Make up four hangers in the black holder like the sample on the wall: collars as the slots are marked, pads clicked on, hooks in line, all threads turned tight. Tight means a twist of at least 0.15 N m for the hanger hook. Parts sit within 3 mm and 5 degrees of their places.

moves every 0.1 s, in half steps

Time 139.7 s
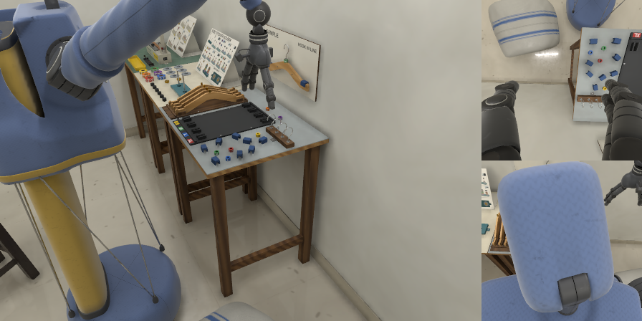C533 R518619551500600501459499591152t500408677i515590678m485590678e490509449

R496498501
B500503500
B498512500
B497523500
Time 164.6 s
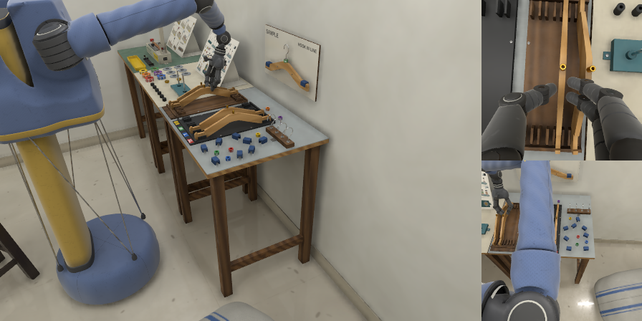C533 R459680732469594485457500590018t500479677i515519678m485520678e460554645

hold
R497498499
Rt500505500i500496500m500496500
Rt500506500i500495500m500495500
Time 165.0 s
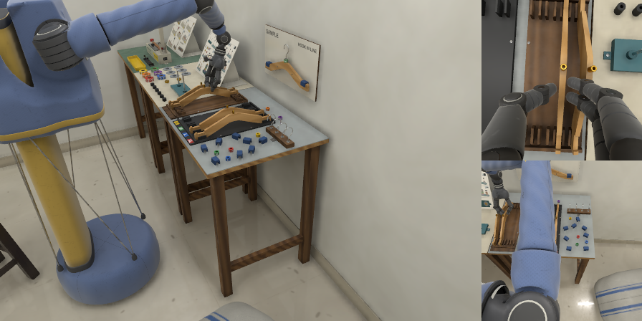C533 R459681732469594486457500590016t500480677i515519678m485519678e461554645

Rt500506500i500495500m500495500
Rt500506500i500494500m500494500
Rt500505497i500496498m500496498
Rt500514493i500489495m500489495
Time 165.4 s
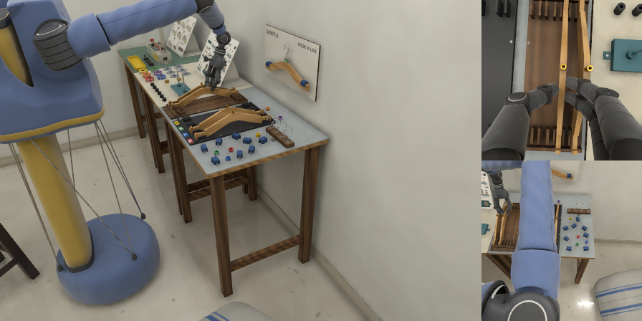C533 R459680732469594486457500590008t500484678i515515679m485515679e461554645

Rt500523488i500482492m500482492
Rt500525487i500481491m500481491
R498490501t500525487i500480491
R498460501
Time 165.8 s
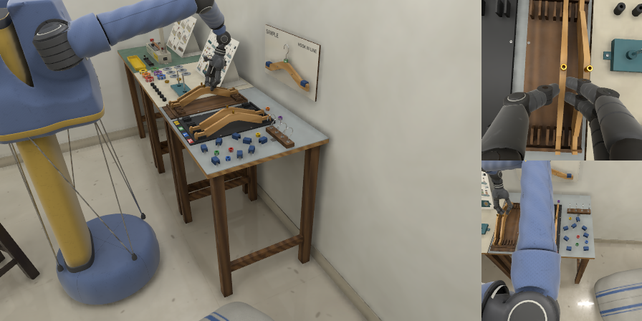C533 R459680732469594486457499590006t500486676i515514678m485514678e461554645

R500430494m500481492
R515438463
R533470428498500501500
R545492407e530484433
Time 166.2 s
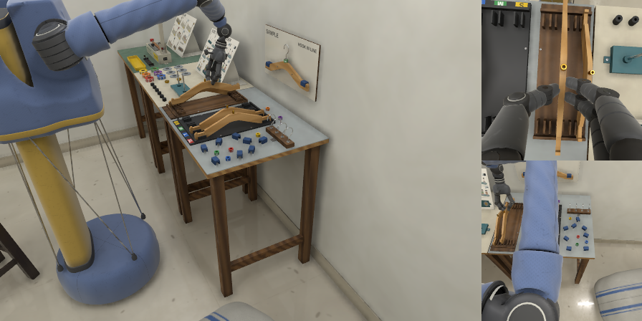C533 R462670725469594486457500590006t500486676i515514678m485514678e464546636

R547496402e530486431
R547498402e529490429
R545498403496500501500e525492430
R545498403e521492436
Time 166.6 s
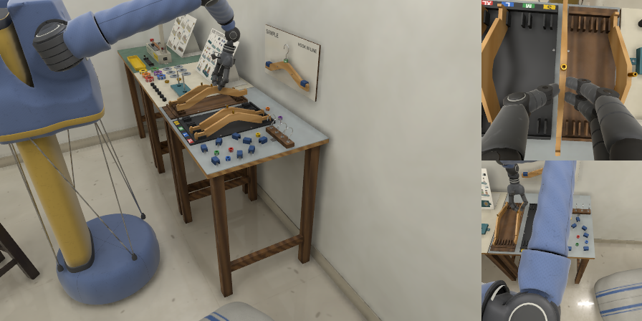C533 R473670704469594485457500590006t500486676i515514678m485514678e470542619

R544500405e519494437
R542502410499500503500e518498439
R538506420e514502449
R528514438e510506467
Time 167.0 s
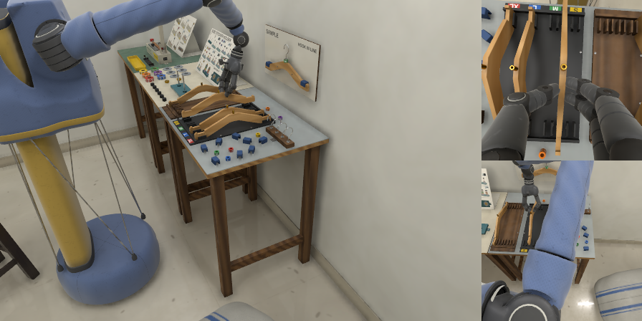C533 R482671684468593485457500590006t500486676i515514678m485514678e474541603

R516516461
R506510481
hold
hold
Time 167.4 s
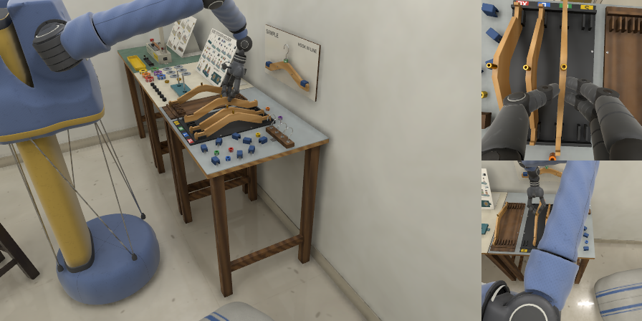C533 R485674678467593485457500590006t500486676i515514678m485514678e475542600

R498496501498500501500
hold
hold
R496498501
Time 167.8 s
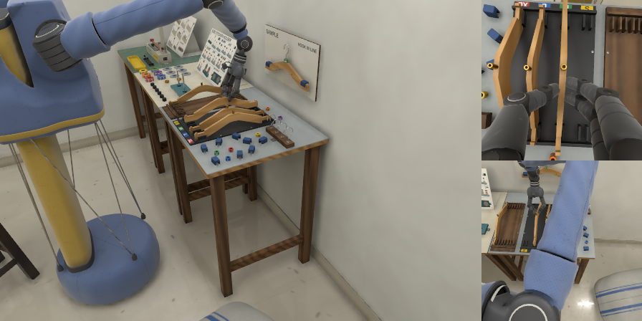C533 R485674678467593484457500590006t500486676i515514678m485514678e475542600

R498502501501500504500
R499506498504500507500
R499508498
R497508499
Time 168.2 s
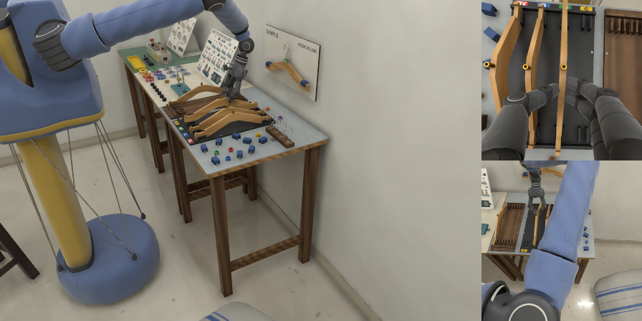C533 R485676678464592486457497590006t500486676i515514678m485514678e476544599

R496508501
R496508501
R499508503
R501506504
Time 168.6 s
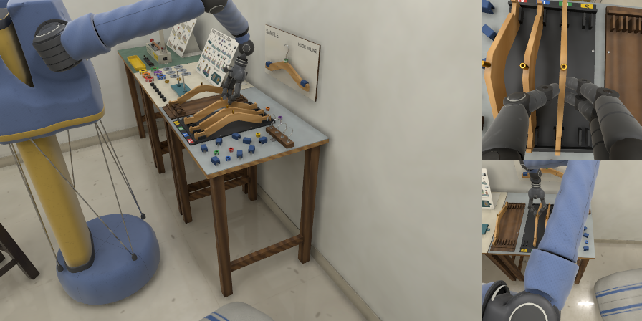C533 R485678678464592486457497590006t500486676i515514678m485514678e476545600

R501506502
R498508501
R496508499501500497500
R493508498
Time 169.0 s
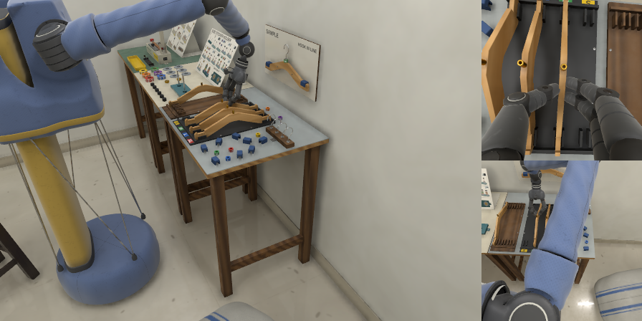C533 R486680678465593486457497590006t500486676i515514678m485514678e477547600

R493504498501500497500
hold
hold
Rt500516493i500487495m500487495
Rt500504499i500497499m500497499
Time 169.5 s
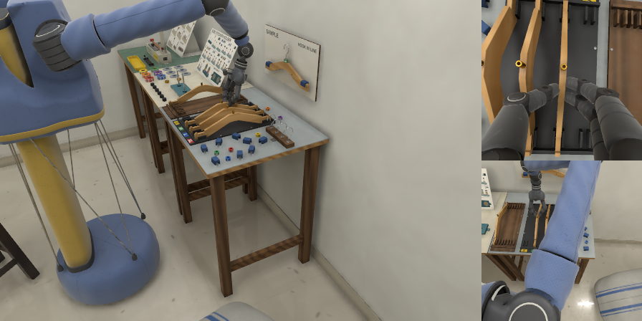C533 R485681678466593487457497590008t500485677i515515678m485515678e477547598

Rt500499500i500501500m500501500
Rt500498500i500502500m500502500
Rt500497500i500503500m500503500
Rt500495500i500505500m500505500
Rt500494500m500505500
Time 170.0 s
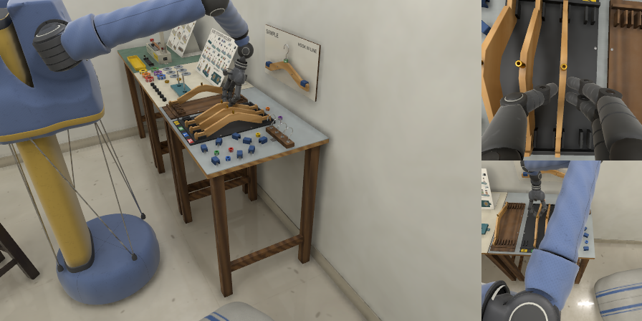C533 R485681678466593487457497590017t500480677i515519678m485519678e477547599

Rt500496500m500503500
hold
Ri500501500
R496490501
R496464501
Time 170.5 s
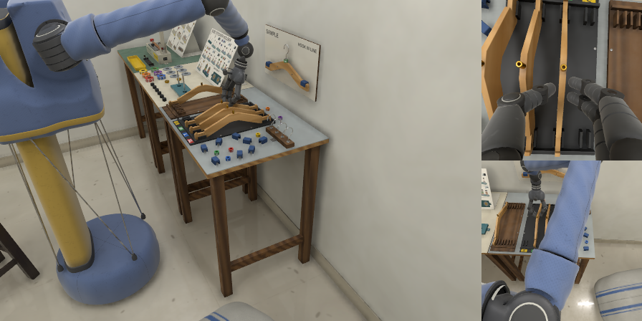C533 R485680678466593487457497590021t500477677i515521678m485521678e477547599

R494444508
R482446534
R468460561e484482552
R456478584497500499500
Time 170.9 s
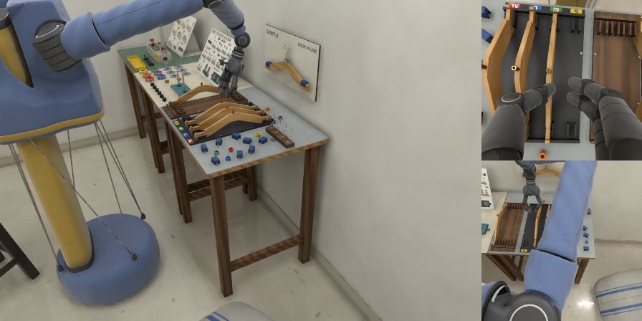C533 R481670687466593487457497590021t500477677i515522678m485521678e475541602

R453490598
R450498601499500498500
R449498599e475516584
R448496597501500497500e470514588
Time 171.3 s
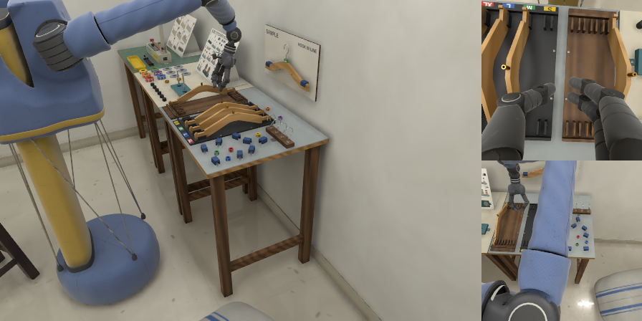C533 R471670708467593486457499590021t500477677i515522678m485521678e470543620

R450496597e467516589
R450498601499500498500
R451500599
R451502592501502497500
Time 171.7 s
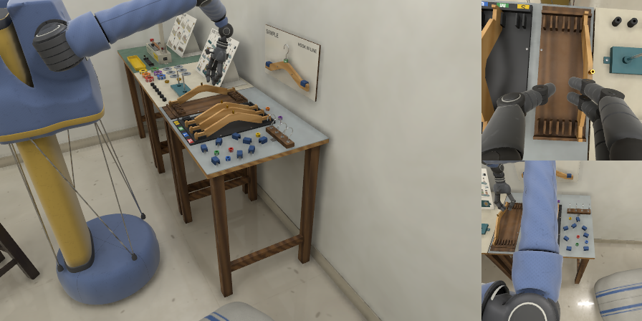C533 R461670730468593485457500590021t500477677i515522678m485521678e462546640

R458504582
R468506561501500497500
R478508541e472512547
R487506519e485510526
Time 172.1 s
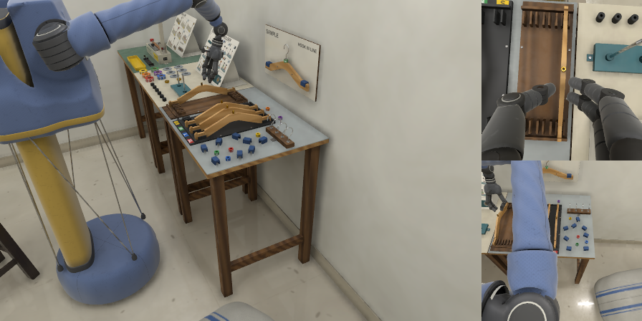C533 R455672742469594485457500590022t500477677i515522678m485521678e455550652

Re495506510
R499498498
hold
hold
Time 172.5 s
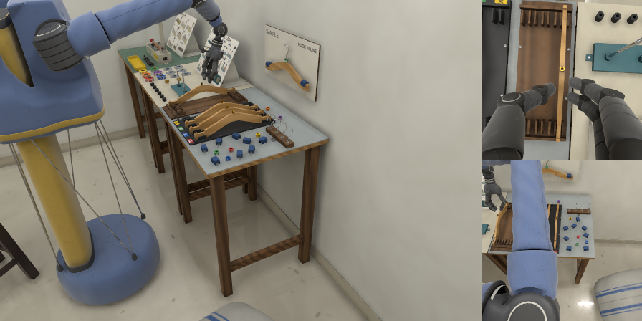C533 R455672742469594486457500590022t500477677i515522678m485521678e454549653

R496510499t500502500i500498500m500499500
R495524497t500503499i500497499
R497530497t500501500i500499500m500500501
R499528498i500499500m500499500
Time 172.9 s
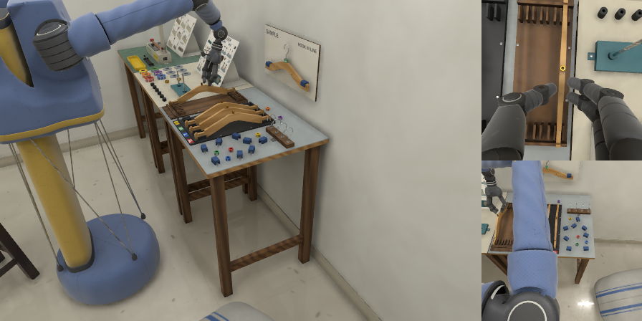C533 R455677741469594486457500590019t500479676i515520678m485521678e455553653

R497522499
R496518499
hold
R498502501
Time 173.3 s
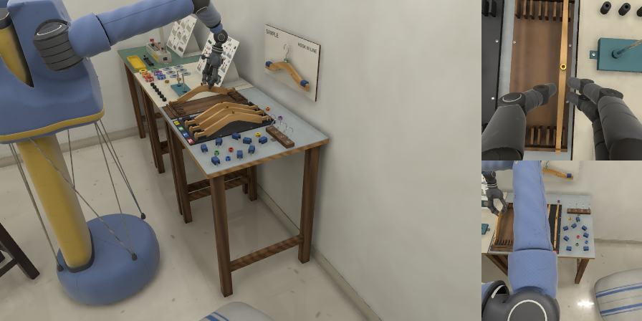C533 R455680741469594486457500590018t500479676i515519678m485520678e456555653

hold
R497498499
Rt500504500i500496500m500496500
Rt500505500i500495500m500495500
Rt500505500i500495500m500495500
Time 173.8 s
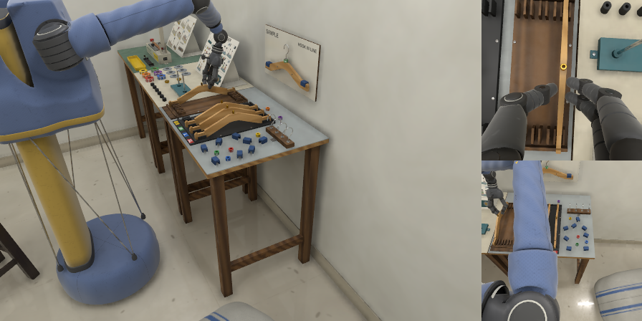C533 R455680741469594486457500590012t500482677i515517678m485517678e456555653

Rt500505500i500495500m500495500
Rt500501500i500499500m500499500
Rt500509496i500493497m500493497
Rt500519491i500485494m500486494
Rt500525487i500480491m500481491
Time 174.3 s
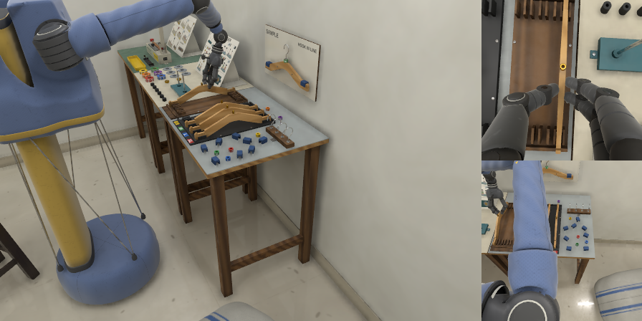C533 R455681741469594486457500590007t500485676i515514678m485514678e456556653

R498490501
R498460501t500524488i500480491m500480492
R500430494
R514440466
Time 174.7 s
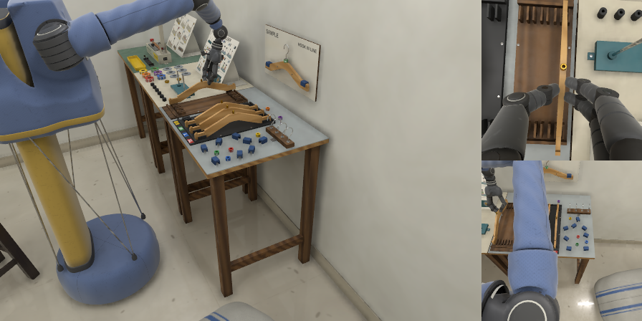C533 R455673741469594486458500591006t500486676i515514678m485514678e456551651

R529470435498500501500
R540492417e532484443
R541498415e532486439
R538498413499500503500e530490439
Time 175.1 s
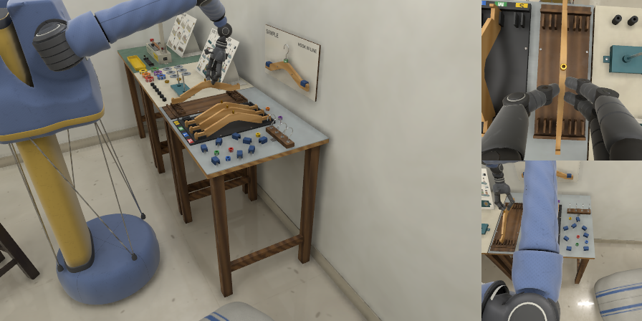C533 R463670725469594486458500591006t500486676i515514678m485514678e463545637

R538498413
R540498413496500501500
R539500415
R534504425
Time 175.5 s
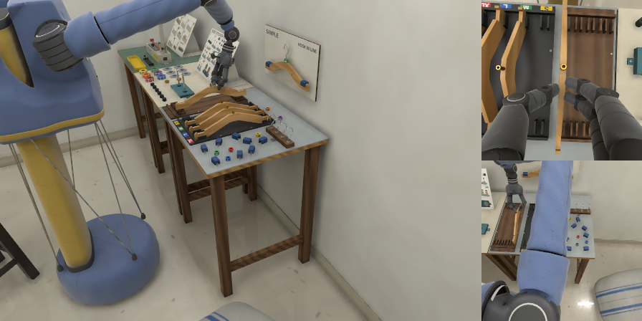C533 R471670706468594485458500591006t500486676i515514678m485514678e469543622

R532508432e516500459
R523514450e509504478
R513514468498500501500
R504510486
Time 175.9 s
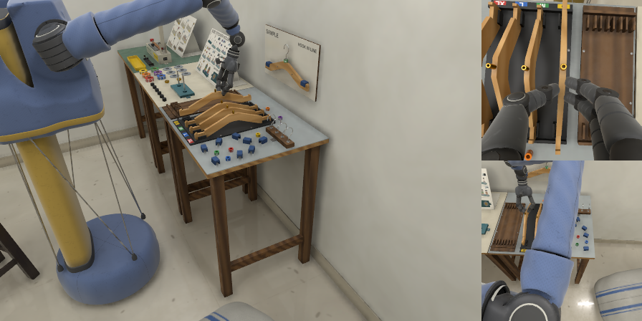C533 R477673695468593484458501591006t500486676i515514678m485514678e472543613

hold
hold
R496496499
hold
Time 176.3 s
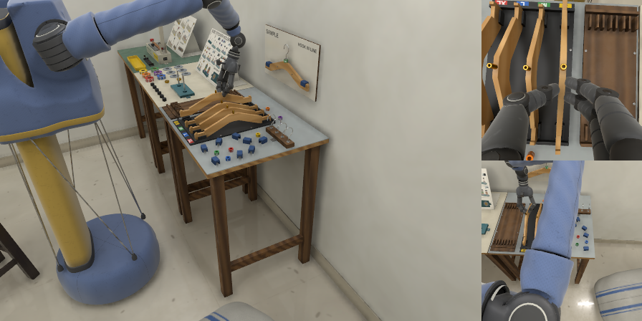C533 R477674694468593484458501591006t500486676i515514678m485514678e472544613

R497500499503500503500
R500506500506500506500
R499508498
R498510501
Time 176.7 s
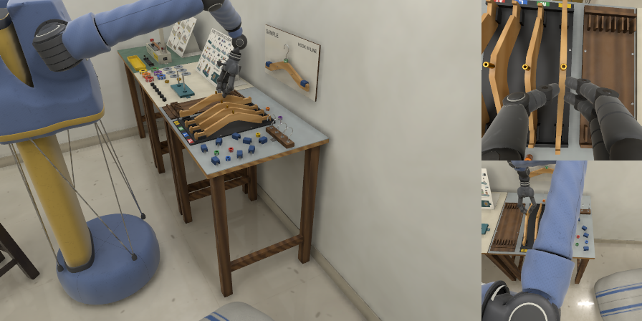C533 R478675694465593486458497591006t500486676i515514678m485514678e474546611

R495510504501500502500
R496508501
R499506503
R501506502
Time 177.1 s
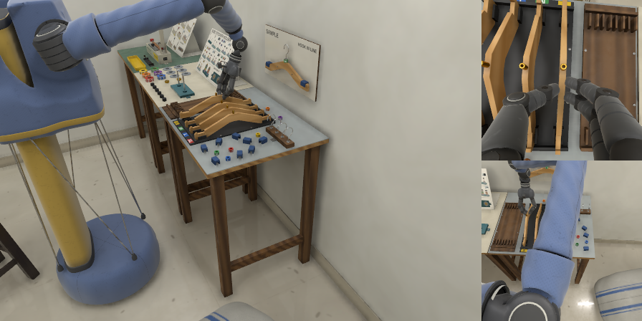C533 R478678694464592487458497591006t500486676i515514678m485514678e474548611

R501508502499500498500
R498508501501500497500
R494508500501500497500
R493506498501500497500
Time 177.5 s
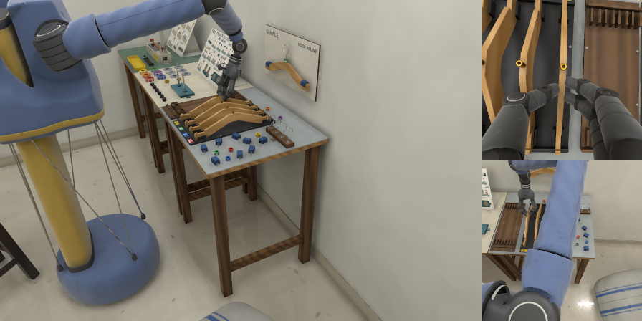C533 R478680694466593487458497591006t500486676i515514678m485514678e474549611

R494504500501500497500
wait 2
Rt500521490i500481492m500482492
Rt500510496i500491497m500492497
Rt500499500i500501500m500501500
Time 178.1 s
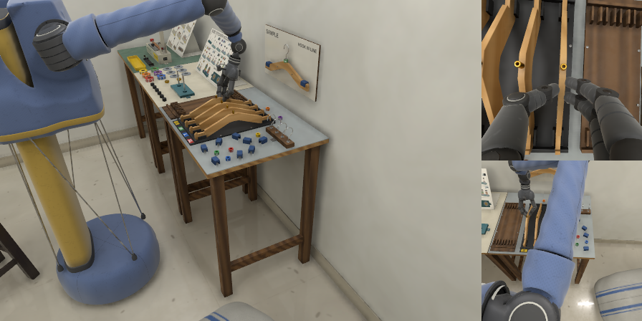C533 R477681694467594488458497591007t500485676i515514678m485514678e475549610

Rt500498500i500502500m500502500
Rt500498500i500503500m500503500
Rt500497500i500504500m500503500
Rt500492500i500507500m500507500
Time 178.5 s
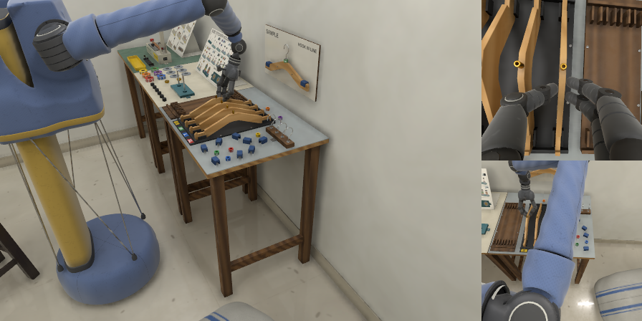C533 R477681694466593488458497591014t500481676i515518678m485518678e475549610

hold
hold
Rm500502500
hold
R497478499
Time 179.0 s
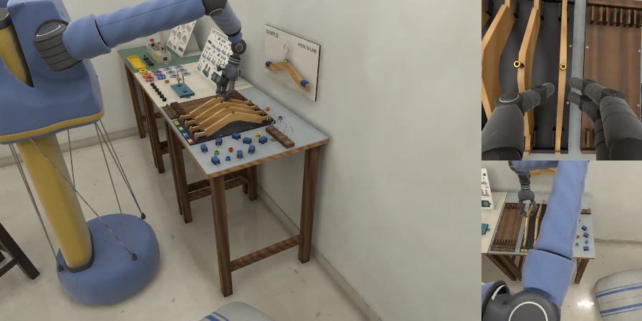C533 R477681694466593488458497591026t500475676i515523678m485523678e475549610

R497452499
R507444483501504496500
R523454461502510493500e504470450
R535476435502514493500e511480427
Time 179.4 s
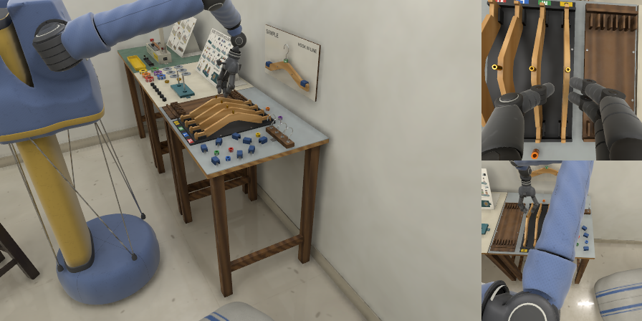C533 R480672690469594489461497592026t500475676i515523678m485523678e475543603

R545492422503518491500e515492406
R549502414504518486500
R549506412504518486500
R545504415502520487500
